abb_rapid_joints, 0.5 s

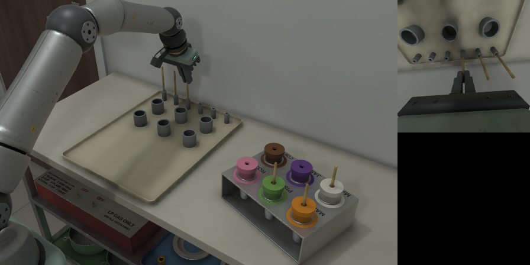R joints -12 52 -6 60 3 49 7, 780 100 115, 34 0 -94, 0 100 0, 5. Torso joints 506. Base. Camera -154 -628 735, 66 49 -57, 58 -81 -2
MoveAbsJ [-11.6,52.0,-6.4,59.7,3.2,48.6,6.6], vmax, fine, tool0;
g_MoveTo 4.6;
Set_torso [506.4];
Set_base [0.0,0.0,0.0];

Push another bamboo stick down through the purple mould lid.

MoveAbsJ [-10.7,47.9,-6.3,56.2,3.0,56.1,5.8], vmax, fine, tool0;
g_MoveTo 0.5;
